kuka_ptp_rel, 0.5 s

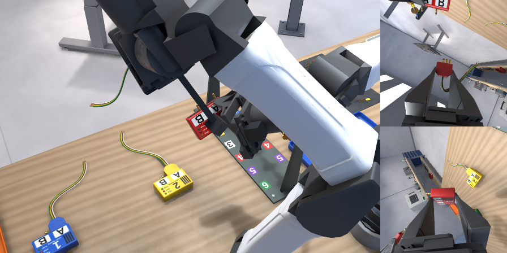R joints 79 30 66 38 132 -56, 293 178 228, 76 41 -51, -46 -22 -86, 50. L joints -27 -19 73 77 51 -8, 308 312 375, 81 -29 -51, 15 94 -30, 34. Camera -134 587 757, 57 -43 -70, -61 -79 -1

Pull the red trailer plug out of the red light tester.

R: PTP_REL {A1 0.97, A2 -3.64, A3 -3.26, A4 1.24, A5 -11.56, A6 31.08}
R: GRIP(40.1)
L: PTP_REL {A1 -0.99, A2 -1.63, A3 -0.82, A4 -0.29, A5 3.02, A6 3.43}
L: GRIP(24.3)
